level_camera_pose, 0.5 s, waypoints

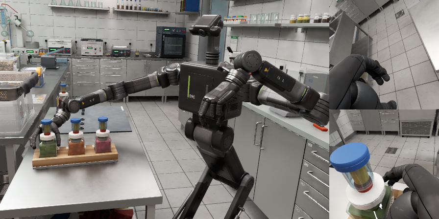R -487 505 1183, 22 71 -67, -95 0 -31, 83, tips 15 -3 124, 24 95 126, 6 95 125, -10 40 66, -21 39 60. L 167 282 896, 0 100 -1, 88 0 48, 37, tips 15 -21 125, 24 -73 125, 7 -73 125, -10 -40 66, -21 -39 59. Base. Camera 585, 1 26 96, 100 -5 0
R378626546522571433405500469083t500500500i500500500m500500500r500500500l500500500 L542571474500600499588500548037t500500500i500500500m500500500r500500500l500500500 B500500500

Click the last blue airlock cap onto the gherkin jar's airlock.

R378626546522571433405500469081t501502501i500499500 Lm500500499l501500500
